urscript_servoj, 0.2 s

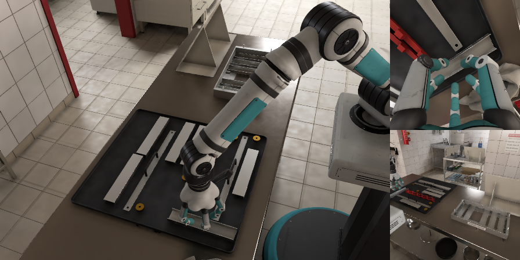R joints -43 41 93 0 46 -46, 485 394 63, 0 -1 -100, 2 100 -1, 50, tips 0 -33 147, 31 -10 146, 19 26 146, -19 27 147, -31 -10 147. Torso joints 742. Base. Camera 278 907 933, 27 -67 -69, -94 -34 -4
servoj([-0.7476, 0.7156, 1.6259, -0.0034, 0.8032, -0.8047])
rq_move(174)
set_thumb([0.000, -0.033, 0.147])
set_index([0.031, -0.010, 0.146])
set_middle([0.019, 0.026, 0.146])
set_ring([-0.019, 0.027, 0.147])
set_little([-0.031, -0.010, 0.147])
set_torso([0.742])
set_base([0.000, 0.000, 0.0000])

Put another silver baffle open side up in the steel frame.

servoj([-0.7536, 0.7395, 1.6174, 0.0012, 0.7824, -0.8025])
rq_move(175)
set_ring([-0.019, 0.026, 0.146])
set_base([0.000, 0.000, 0.0002])
